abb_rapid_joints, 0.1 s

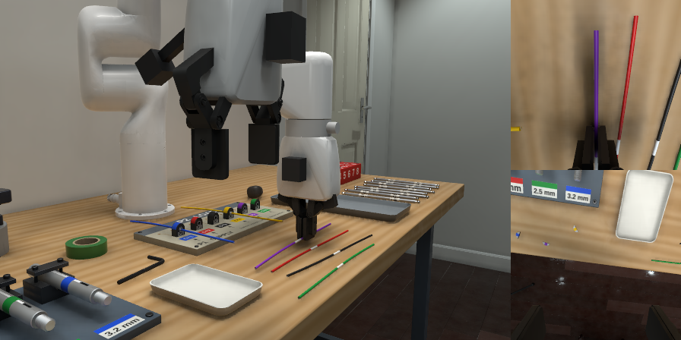R joints 27 13 8 107 -2 59 -145, 500 -38 987, 0 0 -100, 0 100 0, 89. L joints 41 8 -35 146 11 27 80, 444 294 834, 0 0 -100, 99 -14 0, 3. Camera 686 -372 1033, -45 88 -15, 89 45 0
T_ROB_R: MoveAbsJ [26.6,13.3,7.6,107.4,-2.1,59.5,-145.0], vmax, fine, tool0;
T_ROB_R: g_MoveTo 89.0;
T_ROB_L: MoveAbsJ [41.5,8.5,-34.7,146.4,10.5,27.0,79.7], vmax, fine, tool0;
T_ROB_L: g_MoveTo 3.3;

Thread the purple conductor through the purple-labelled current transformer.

T_ROB_L: MoveAbsJ [41.7,1.9,-37.0,146.0,2.0,32.5,77.4], vmax, fine, tool0;
T_ROB_L: g_MoveTo 5.9;
